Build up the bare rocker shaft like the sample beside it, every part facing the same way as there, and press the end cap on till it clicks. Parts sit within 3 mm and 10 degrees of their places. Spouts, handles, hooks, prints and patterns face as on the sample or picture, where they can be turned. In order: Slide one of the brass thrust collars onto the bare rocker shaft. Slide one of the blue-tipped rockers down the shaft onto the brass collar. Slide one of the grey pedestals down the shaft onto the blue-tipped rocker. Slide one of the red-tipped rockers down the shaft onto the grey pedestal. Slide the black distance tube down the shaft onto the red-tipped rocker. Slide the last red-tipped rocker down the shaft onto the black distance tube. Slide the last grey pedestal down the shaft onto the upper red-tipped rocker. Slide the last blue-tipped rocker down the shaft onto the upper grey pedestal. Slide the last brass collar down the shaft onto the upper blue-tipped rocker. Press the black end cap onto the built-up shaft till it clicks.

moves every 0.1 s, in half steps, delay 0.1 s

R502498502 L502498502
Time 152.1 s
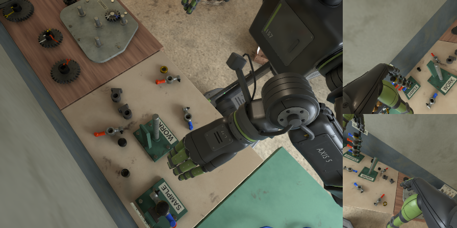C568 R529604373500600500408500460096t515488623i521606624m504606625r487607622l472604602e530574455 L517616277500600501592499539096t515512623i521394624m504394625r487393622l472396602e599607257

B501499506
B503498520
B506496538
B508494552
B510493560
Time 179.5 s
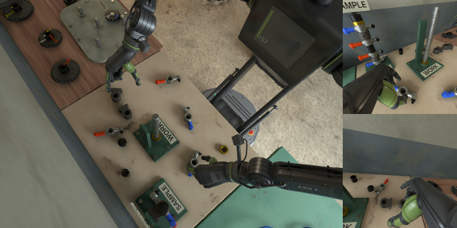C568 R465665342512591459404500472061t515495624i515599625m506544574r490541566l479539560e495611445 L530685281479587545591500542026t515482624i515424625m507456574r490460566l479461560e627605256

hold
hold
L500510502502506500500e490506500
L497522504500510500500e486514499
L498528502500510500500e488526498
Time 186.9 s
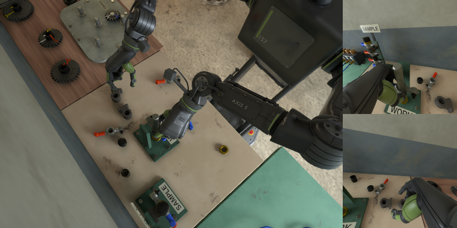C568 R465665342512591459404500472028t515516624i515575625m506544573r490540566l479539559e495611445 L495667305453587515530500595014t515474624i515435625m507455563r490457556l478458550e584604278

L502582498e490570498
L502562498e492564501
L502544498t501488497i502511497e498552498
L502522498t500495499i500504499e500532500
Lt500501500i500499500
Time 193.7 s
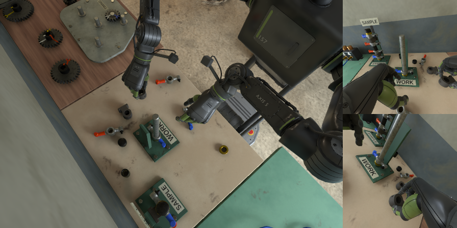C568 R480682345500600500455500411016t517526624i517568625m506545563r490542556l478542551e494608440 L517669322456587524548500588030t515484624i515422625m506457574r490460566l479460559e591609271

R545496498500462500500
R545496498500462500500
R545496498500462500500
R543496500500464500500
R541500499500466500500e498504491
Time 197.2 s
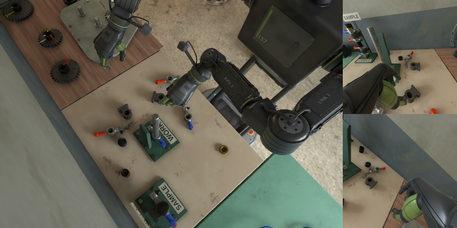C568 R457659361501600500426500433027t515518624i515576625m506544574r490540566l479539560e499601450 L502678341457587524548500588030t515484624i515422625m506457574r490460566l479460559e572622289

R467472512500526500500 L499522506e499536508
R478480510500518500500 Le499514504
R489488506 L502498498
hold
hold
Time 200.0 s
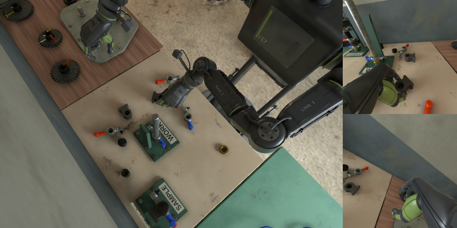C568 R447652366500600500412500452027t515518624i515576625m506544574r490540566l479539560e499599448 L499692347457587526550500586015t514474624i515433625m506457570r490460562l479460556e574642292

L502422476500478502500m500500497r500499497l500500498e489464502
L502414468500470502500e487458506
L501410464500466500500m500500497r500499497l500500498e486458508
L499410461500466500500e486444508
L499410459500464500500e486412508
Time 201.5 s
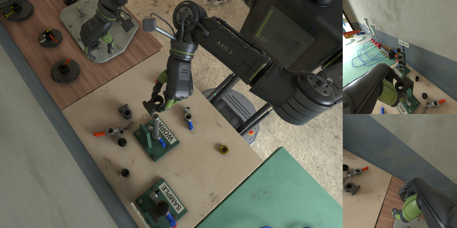C568 R447652366500600500412500452027t515518624i515576625m506544574r490540566l479539560e499598448 L495631311453587485468499595015t515474624i515433625m506455562r490457556l478458551e572594298

L504510480
L503502494
hold
hold
L502506500499502506500
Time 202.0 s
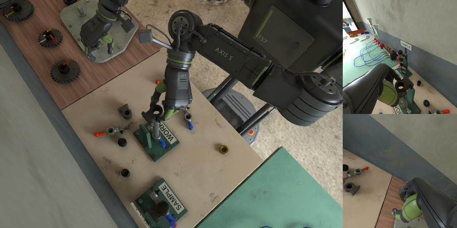C568 R447652366500600500412500452027t515518624i515576625m506544574r490540566l479539560e499598448 L495633306453587482465500594015t515474624i515433625m506455562r490457556l478458551e573593298

L500514498499504508500
L503518496499504506500
L502518498
L504526501
L504540503
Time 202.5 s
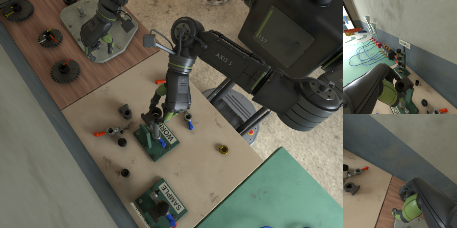C568 R447652365500600500412500452027t515518624i515576625m506544574r490540566l479539560e499598448 L494637306450585483467499594015t515474624i515433625m506455562r490457556l478458551e573596295

L504558501
L502574500e489554494
L502580500e489570492
L502582500e491580492
L502580500e492582497
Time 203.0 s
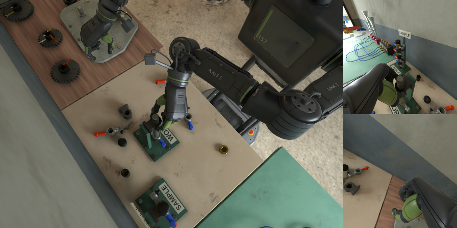C568 R447652366500600500412500452027t515518624i515576625m506544574r490540566l479539560e499599448 L494654306450585483467500594015t515474624i515432625m506455562r490457556l478458551e571608293

Re498502498 L502580500e496578501
L502576500e497576506
L502570500e499566508
L502554500e501556508
L502536500t502476492i504525491e501544508
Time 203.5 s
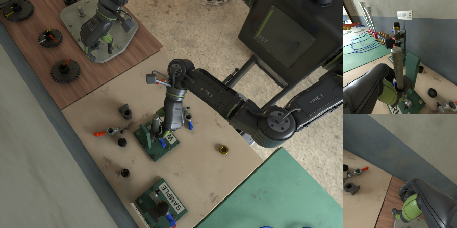C568 R447652366500600500412500452027t515518624i515576625m506544574r490540566l479539560e499599448 L494676306450585483467499594015t514474624i515432625m506455562r490457556l478458551e570628293

L502516500t501492498i502509498e504524503
L502506500t500501500i500499500
Lt501503500i500497500
Lt501505500i500496500
Lt501510500i500492500m500501505r500500503l500501501
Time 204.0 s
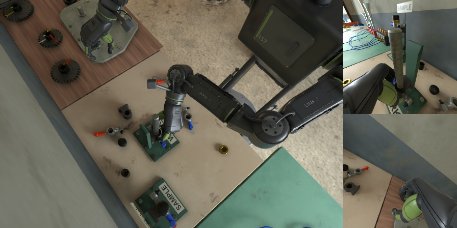C568 R447652366500600500412500452027t515518624i515576625m506544574r490540566l479539560e499599448 L494681306449584483467499594018t514476624i515429626m506455562r490457556l478458551e571634294

Lt500507500m500502507r500501504l501502505
Lt500504500i500497500m500501508r500502507l500501504
R510500500500504500500 L510490502500500498500m500500507r500501504l500501503
R522506500500512500500 L523476506501500494500t500499500m500500505r499500504l500500502
R540512501500520502500 L538466505504504491500r500500502
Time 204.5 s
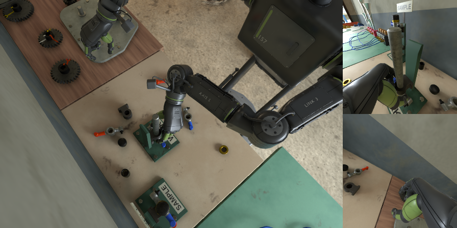C568 R447653366500600500411500453027t515518624i515576625m506544574r490540566l479539560e499599448 L495681306450585483467500594029t515483624i515423626m506456571r490459562l478460555e571634293

R557520502502528502500e498506500 L550464495505510485500r500500502l500500502
R565524502502534500500e495508495 L553470479505518483500t501498500i501503500r500501503l501501503
R567526500500536500500 L544476459502526490500t501493500i501509499m500500499r500501501l501501502
R567526500500536500500 L537484446501532496500t500498500i500503500m500500501r500501501l501500502
R569526503500536500500 L534486439500536498500t501491499i501509499m500500499r500500499l500500499
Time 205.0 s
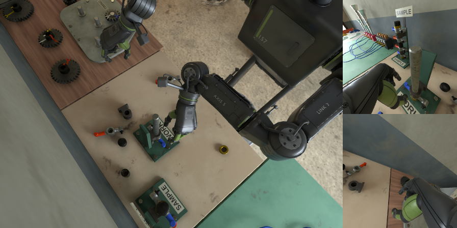C568 R461659366500600500402500478027t515518624i515576625m506544574r490540566l479539560e499600447 L506673303458590491479500598024t515481624i515426625m506457574r490460566l479461559e578629282

R569526503500536500500 L533484441500536500500t500502500i500497500m500500501r500500501l500500501e578478431
R567526502500534500500e490490457 L533484443500534500500e579478437
R567526502500536500500 L533484443500534500500r500500501e583482446
R567526502500536500500 L531484441500534500500
R569528503502536498500 L533488441500536500500
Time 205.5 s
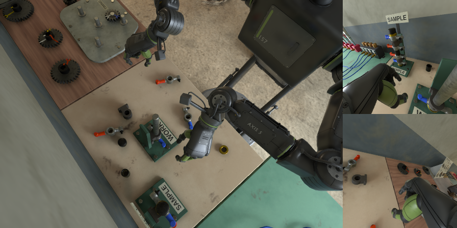C568 R477666367499600500400499507027t515518624i515576625m506544574r490540566l479539560e496598438 L513670289458591504509500600022t515479624i516427625m506457574r490460566l479461560e599624264

R567524502500536500500 L531482443502536500500
R567526502500536500500 L531484443502534500500
R567526502500534500500e494504434 L528486446500532500500
R565528502500534500500 L525488454500528500500
R560530503500532500500 L518488467500520500500
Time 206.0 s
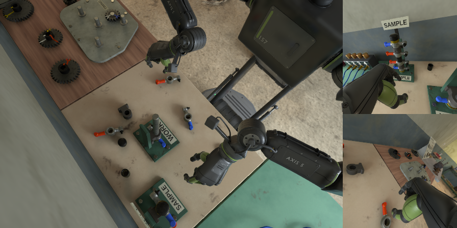C568 R497674367499600500410499543027t515518624i515576625m506544574r490540566l479539560e494599422 L522666272462591519543499590024t515480624i515426625m506457574r490460566l479461560e623623256

R550534503500528498500 L514492478500514500500
R530536504500516498500
R512530502500508500500
R504516503
hold
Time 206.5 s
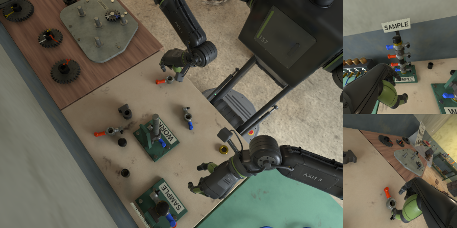C568 R507683367499600501420499560027t515518624i515576625m506544574r490540566l479539560e493605410 L525665267464590523553499585024t515480624i515426625m506457574r490460566l479461560e630622255

hold
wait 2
R500498502 L500498502
R497500504 L498500502
hold
hold
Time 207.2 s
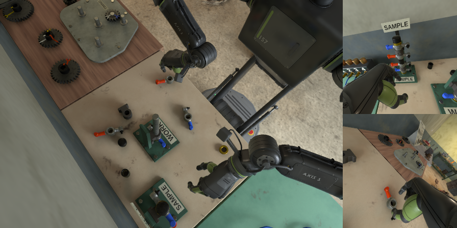C568 R507684368499600501420499560027t515518624i515576625m506544574r490540566l479539560e493606410 L524665267464590523553499585024t515480624i515426625m506457574r490460566l479461560e629622255

hold
R504512501500498500500
R506524501
R504528501
R502526500498500500500
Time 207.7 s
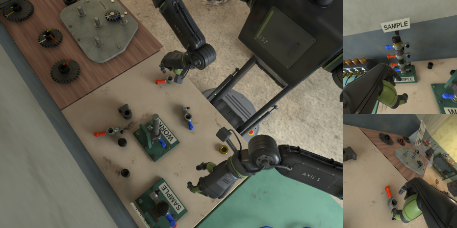C568 R507686368500600501420499560027t515518624i515576625m506544574r490540566l479539560e493607409 L524665267464590523553499585024t515480624i515426625m506457574r490460566l479461560e629622255

R502524502
R502520502t500505500i500495500e499504494
R502512502e501502492
Ri500495500
R502500502t500504500i500495500 L502498502
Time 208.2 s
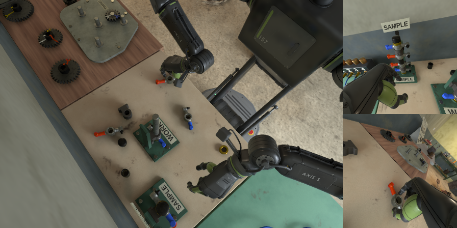C568 R508693367500600500420500560022t515521624i515573625m506544574r490540566l479539560e492610408 L524665267464590523553499585024t515480624i515426625m506457574r490460566l479461560e629622255

Rt500504500i500495500
Rt500504500i500495500
Rt500504500i500500499
Rt500504500i500501500
R502498500t500502499i500496499
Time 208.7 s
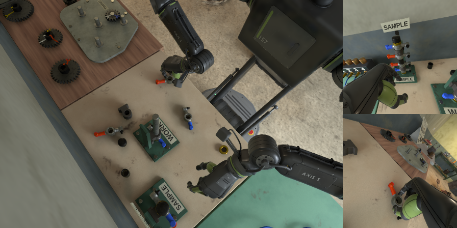C568 R508693368500600500420500560016t515526625i515569625m506544574r490540566l479539560e492611408 L524665267464590523553499585024t515480624i515426625m506457574r490460566l479461560e629622255

Rt501507498i501490498m500500498r500500498l500500498
Rt501512497i502484497m500500497r500500497
R500494502t501514496i502485496m500500497l501500497
R502474502m500500497r500500497
R500454500500498500500t501515496m500500497r500500497l501500498
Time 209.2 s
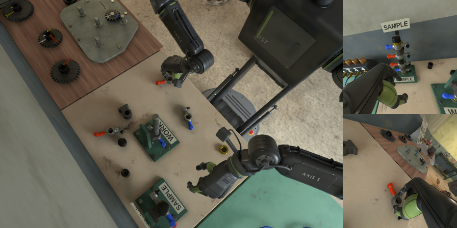C568 R508693368500600500420500560013t515527624i515567625m506544571r490540563l479539557e492610408 L524665267464590523553499585024t515480624i515426625m506457574r490460566l479461560e629622255

R495450495500488500500m500500497l500500498
R490458490500480500500m500500497r500500497l500500498
R483474485500470500500
R479490482500464500500i502487497m500500497r500501497l500501498
R477498481500462500500
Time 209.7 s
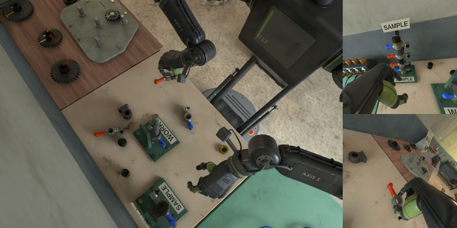C568 R505683365500600500410500544013t514527624i515566625m507544567r491540559l479539554e493604412 L524665267464590523553499585024t515480624i515426625m506457574r490460566l479461560e629622255

R479498482500464500500t503514496m500500497l500501498e501488516
R479498482500462500500m500501498r499501498l500501498
R477496481498462500500
R477498481498462500500
R479496482500462502500t501513497m500501499r500502499l500501499
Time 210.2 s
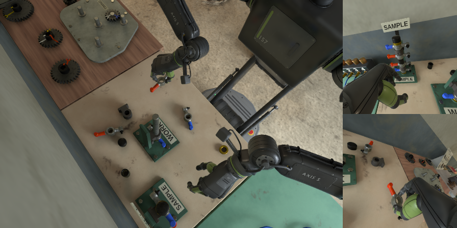C568 R498683359501600500401501510013t515528624i516567626m507545563r490542556l478541551e493602418 L524665267464590523553499585024t515480624i515426625m506457574r490460566l479461560e629622255

R479496482500464502500
R479498480498464500500
R479498480498462500500e497518538
R477496481500462500500
R477496481500462500500
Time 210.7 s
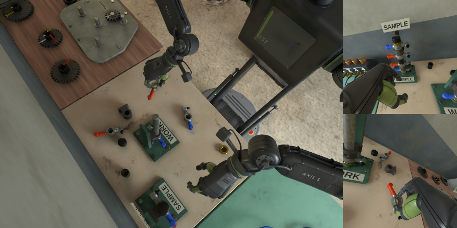C568 R493683354500600500402500479014t515527624i516567626m507545563r490543556l478542551e493604426 L524665267464590523553499585024t515480624i515426625m506457574r490460566l479461560e629622255

R479498482498462500500
R479498482498462500500
R479496480500462500500
R479496480500464500500e501516518
R479496482500464500500
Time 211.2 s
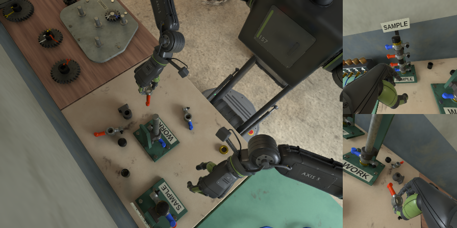C568 R486683349500600501416501446014t515527624i516567626m507545562r490543556l478542551e493605432 L524665267464590523553499585024t515480624i515426625m506457574r490460566l479461560e629622255

R479498482498462500500
R479500482498464500500
R484520487500472500500
R491538492500482502500t503514496
R496542497
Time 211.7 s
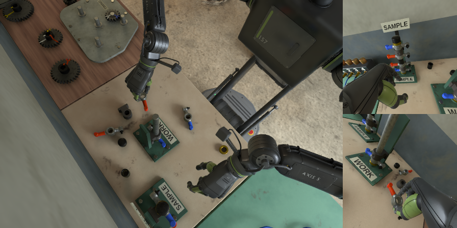C568 R480687344500600501438501421014t515527624i516567626m507545562r490543556l478542551e493608435 L524665267464590523553499585024t515480624i515426625m506457574r490460566l479461560e629622255

R500534500t502510497i501489497
R504518501t500503499i500496499
R504506501t499499500i500501500e499498496
R502500500500500500500t499498500i500504500
Rt499496500i500506500 L502498500
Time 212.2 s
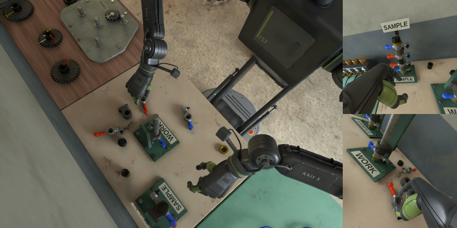C568 R480693343500600500440500420016t515525624i515568625m507545562r490543556l478542551e492612433 L524665267464590523553499585024t515480624i515426625m506457574r490460566l479461560e629622255

Rt500494500i500507500m500499505r500498504l500498504
R502500502i500504500m500498507l500499503
R502494502t500495500i500503500m500499508r500498507l501498506
R503472505m500499507r500500504l500499502
R503452505498504498500r500500502l501498503
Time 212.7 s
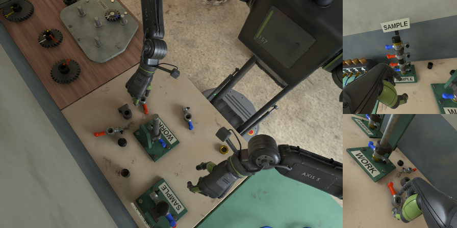C568 R480693343500600500440500420026t515519624i515575625m507544570r490541561l478540555e492612433 L524665267464590523553499585024t515480624i515426625m506457574r490460566l479461560e629622255

R501460504495516495500r500500502l501499503
R499480504493528493500m500500501
R499494504492532490500r500500502
R502498502490534490500r500500502l500500501
R502496502489534492500l500500501e499508496
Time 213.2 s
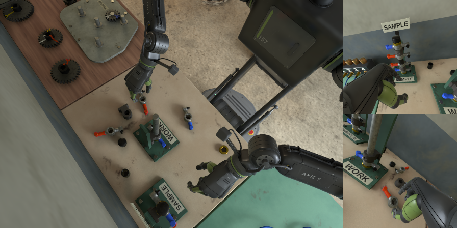C568 R480686344506600494425500434027t515518624i515575625m507543574r490541564l479539559e493610436 L524665267464590523553499585024t515480624i515426625m506457574r490460566l479461560e629622255

R501496504489534494500r500499501
R502496502489534494500r500499501
R502498502489534494500
R502496502487532495500
R501496504487532495500e499504496
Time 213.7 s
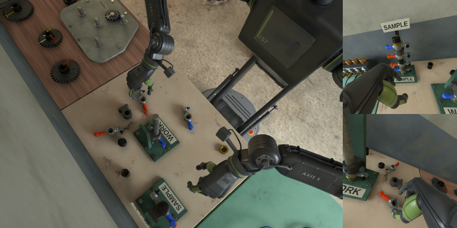C568 R480686344508598481408500461027t515518624i515575625m507543574r490540566l479539560e493613436 L524665267464590523553499585024t515480624i515426625m506457574r490460566l479461560e629622255

R501496504487534495500
R502496502488534498500
R504498503488534498500
R504496503486534499500
R504498503486534499500
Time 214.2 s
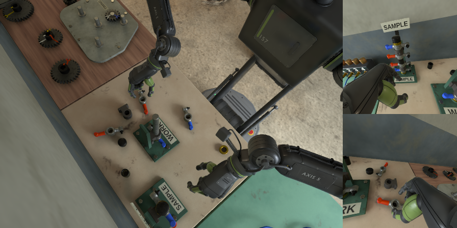C568 R480685344503594467400500491027t515518624i515575625m507543574r490540566l479539560e492616435 L524665267464591523553499585024t515480624i515426625m506457574r490460566l479461560e629622255

R504498503488532500500
R506496503487532502500
R506496503487534504500e496508477
R504498503487532504500
R504498503489530502500
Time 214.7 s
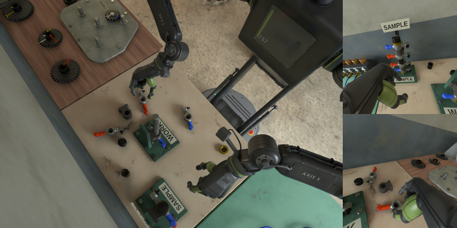C568 R480685344490590457403500522027t515518624i515575625m507543574r490540566l479539560e491619431 L524665267464590523553499585024t515480624i515426625m506457574r490460566l479461560e629622255

R504496501491522502500
R504498501493516503500
hold
hold
hold
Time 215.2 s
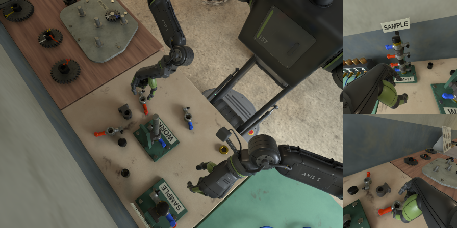C568 R480684344481587453407500537027t515518624i515575625m507543574r490540566l479539560e491622426 L524665267464590523553499585024t515480624i515426625m506457574r490460566l479461560e629622255

R502516502500496500500
R504534501500494500500
R504540501e499512492
R502532500500498500500t500505500i500495500e499510492
R502518500
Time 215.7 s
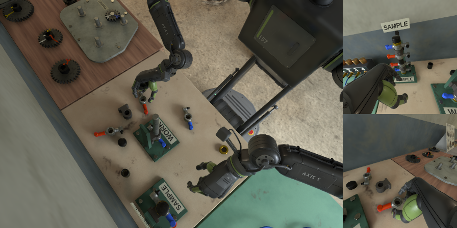C568 R481691344483587453406500534027t515518624i515575625m507543574r490540566l479539560e491624426 L524665267464590523553499585024t515480624i515426625m506457574r490460566l479461560e629622255

R504508503i500495500
Rt500504500i500495500
Ri500495500
Rt500504500i500497500
Rt500504500i500501500
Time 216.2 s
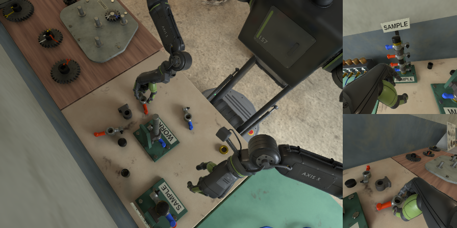C568 R481693344483587453406500534018t515524624i515569626m507543574r490540566l479539560e491626425 L524665267464590523553499585024t515480624i515426625m506457574r490460566l479461560e629622255

Rt500504500
Rt500502499i500495499
R500498500t501507499i501489498m500500498r500501498l500501498
Rm500500497r500500497l501500497
R502494500t501508498m500500497
R504474499500498500500t501509498m500500497r500500497l501500497
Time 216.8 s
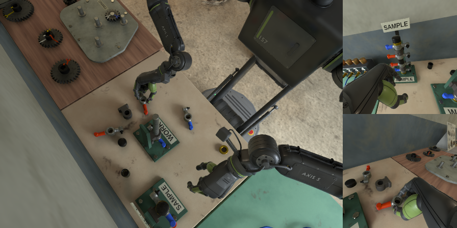C568 R481693344483587453406500534014t515526624i515566625m507543572r490541564l479539558e491626425 L524665267464590523553499585024t515480624i515426625m506457574r490460566l479461560e629622255

R507450495500496500500m500500497r500500497
R519428485500490500500t501510498i501491498m500500497l500500498
R533418474500482500500i501490497m500500497r500500497l500500498e499456494 Le496500499
R543410463500476500500t501512497i502488497m500500497l500500498e500450490
R548406458500474500500t501513496i502487496m500500497r500500497l500501498e501450486
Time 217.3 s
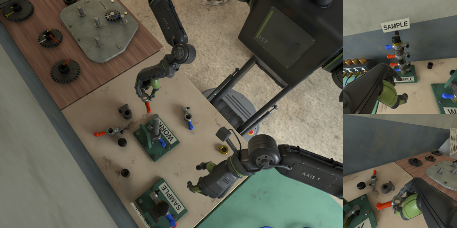C568 R485680340487587452404500527014t515527624i515566625m507543568r491540560l479539554e491619426 L524665267464591523553499585024t515480624i515426625m506457574r490460566l479461560e629622255

R549406456500474500500t501514496i502486496m500500497r500501498l500501498e504452480
R543404455498476500500m500501498e506454479
R533404451498480500500m500501498r499501499l500501499e509452471
R520400445500484500500r499501499e511448463
R505404440500488500500e512454459
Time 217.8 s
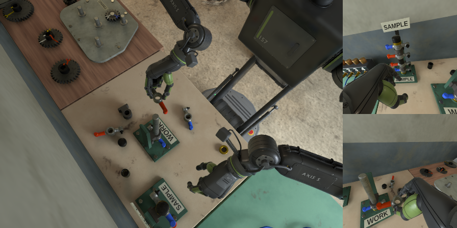C568 R496655328498587450400500505014t515527624i515566625m507544563r490541558l479540552e492606420 L524665267464590523553499585024t515480624i515426625m506457574r490460566l479461560e629622255

R494408436498492500500e514458456
R486414434m500501500r500501499l500501499
R485428438
R493464450
R503498462
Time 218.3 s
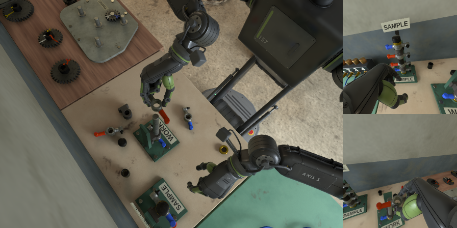C568 R495634312501587450400501499014t515527624i515566625m507545563r490542556l478541551e496595408 L524665267464590523553499585024t515480624i515426625m506457574r490460566l479461560e629622255

R504510480
hold
hold
hold
R501498504
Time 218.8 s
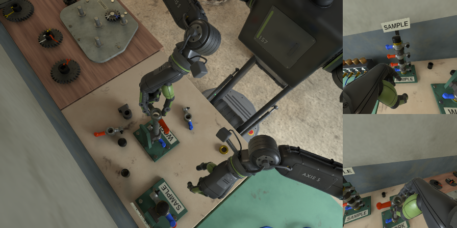C568 R495633305501587450400500499014t515527624i515566625m507545563r490542556l478542551e497595403 L524665267464590523553499585024t515480624i515426625m506457574r490460566l479461560e629622255

hold
R501498504
R501498504
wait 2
R499500504500496500500
R499502504498492500500
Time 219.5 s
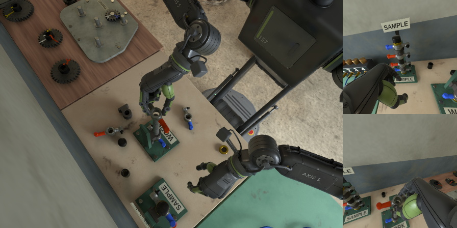C568 R495633305501586450400500499014t515527624i515566625m507545563r490542556l478542551e497595403 L524665267464590523553499585024t515480624i515426625m506457574r490460566l479461560e629622255

R497504504496492497500
R497504504496492497500
R499508504
R502514502500498500500
R502530502e499508496
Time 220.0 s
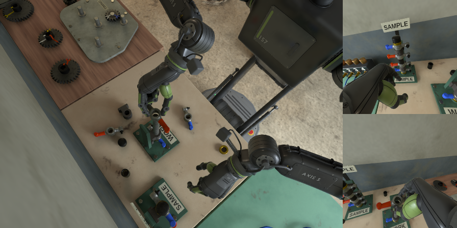C568 R494635305505585448400502492014t515527624i515566625m507545563r490542556l478542551e495598406 L524665267464590523553499585024t515480624i515426625m506457574r490460566l479461560e629622255

R502546502t500514496r500501500
R501564504
R501578504
R501584504
R501584504e496540489
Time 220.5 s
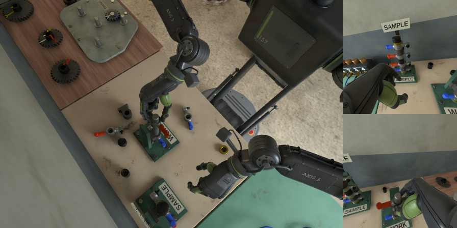C568 R495650305505586449400502492014t515527624i515566625m507545563r490543556l478542551e494605405 L524665267464590523553499585024t515480624i515426625m506457574r490460566l479461560e629622255

R501580504e495540493
R501574504e498540489
R501558504e499530492
R501540504t500510497i502489497 Le498496500
R501518504t500503499i501496499
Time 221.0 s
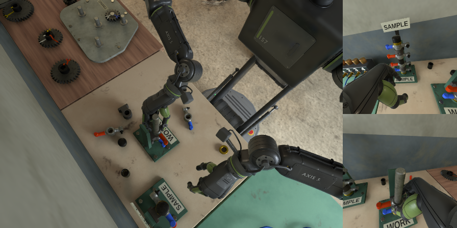C568 R495671305505586449400502492014t515527624i515566625m507545563r490543556l478542551e493615403 L524665267464590523553499585024t515480624i515426625m506457574r490460566l479461560e629622255

R501506504t500499500i500501500
Rt500497500i500503500
Rt500495500i500505500
Rt500494500i500506500m500499505r500498503l500498504
R500498502m500498507r500497504l500499503
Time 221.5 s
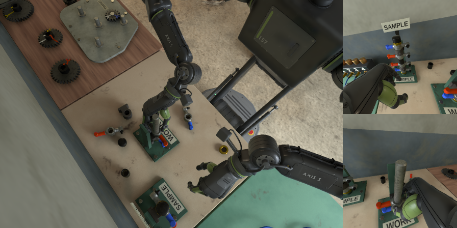C568 R495673306505586449400502492019t515524624i515569625m507545563r490543556l478542551e493616403 L524665267464590523553499585024t515480624i515426625m506457574r490460566l479461560e629621255

Rm500498507r500498506l501498506
Rm499500506
R500496500m499500505r500500503l500500503
Rr500500502l500500502
Rr500500502l500500502
